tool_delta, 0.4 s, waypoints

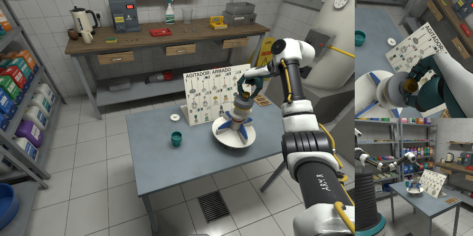R 299 424 590, 0 100 0, -72 0 69, 32, tips 15 23 124, 24 71 125, 7 70 125, -10 40 66, -22 39 60. Base. Head -18 42. Camera 733, 1 70 72, 100 -1 0

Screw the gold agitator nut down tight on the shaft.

R500501500499500456499t500500500i500500500m500500500r500500499l501500499 B500500500
